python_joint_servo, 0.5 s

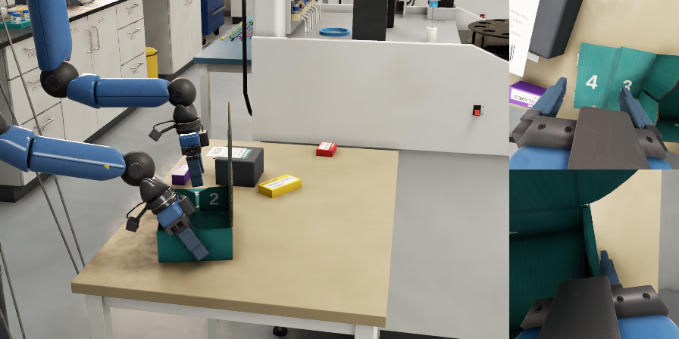R joints -17 2 77 -15 -44 5, 544 -115 27, 59 -1 -81, 26 -94 20, 24. L joints 4 -5 96 2 -83 12, 435 233 55, 16 -2 -99, 26 -96 6, 94. Torso joints 803. Base. Camera 950 -1414 746, -20 91 -37, 98 21 -1
right.servo_j([-0.294, 0.027, 1.341, -0.256, -0.775, 0.087])
right.gripper.move(0.024)
left.servo_j([0.067, -0.085, 1.683, 0.031, -1.444, 0.201])
left.gripper.move(0.094)
torso.move(0.803)
base.move(0.000, 0.000, 0.000)

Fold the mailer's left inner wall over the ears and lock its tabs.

right.servo_j([-0.291, 0.043, 1.264, -0.292, -0.696, 0.129])
left.servo_j([0.069, -0.070, 1.657, 0.028, -1.442, 0.188])
torso.move(0.802)
